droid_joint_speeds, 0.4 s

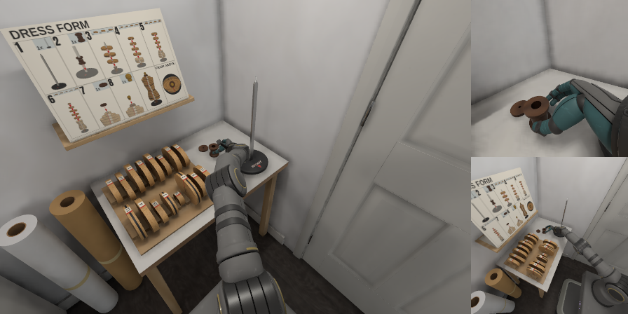R joints 30 79 -32 50 119 33 -36, 626 -410 42, 72 32 -62, 40 -92 -1, 46, tips 13 9 105, 17 67 106, 3 67 105. Torso joints 438. Base. Camera -1 99 717, 52 -52 -67, -71 -71 0

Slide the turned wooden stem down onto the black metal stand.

[0.01, 0.13, 0.02, -0.20, -0.05, -0.10, 0.09, 0.51, 0.000, 0.006, -0.001, 0.000, -0.008, -0.002, 0.000, -0.009, 0.000, 0.000, 0.000, 0.000, 0.000]
